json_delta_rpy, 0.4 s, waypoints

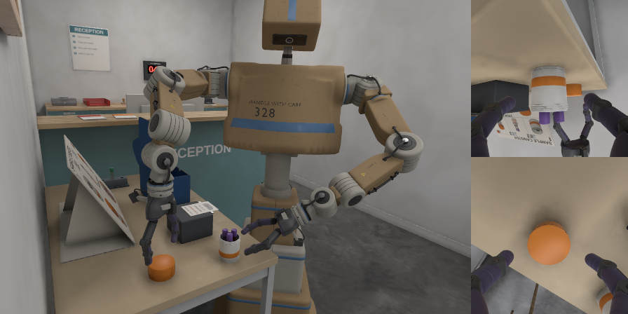R 498 -292 75, 0 0 -100, -97 26 0, 88, tips 0 -52 146, 0 52 147. L 392 -84 56, 15 -85 -50, 98 17 0, 84, tips 0 51 146, 0 -50 146. Base. Camera 1120 -51 494, -96 -10 -26, -12 99 4

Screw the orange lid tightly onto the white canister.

{"right": {"position": {"x": 2.9, "y": -3.0, "z": -42.6}, "rotation": {"roll": 0.0, "pitch": -0.1, "yaw": 0.0}, "thumb": {"thumb_x": 0.0, "thumb_y": -0.2, "thumb_z": 0.0}, "index": {"index_x": 0.0, "index_y": 0.4, "index_z": 0.0}}, "left": {"position": {"x": 6.9, "y": -44.6, "z": -24.6}, "rotation": {"roll": 0.0, "pitch": -0.1, "yaw": 0.0}, "grip": 0.66, "thumb": {"thumb_x": 0.0, "thumb_y": 0.1, "thumb_z": 0.0}, "index": {"index_x": 0.0, "index_y": 0.0, "index_z": -0.3}}, "base": {"forward": 0.1, "left": 0.0, "turn_left": 0.0}}
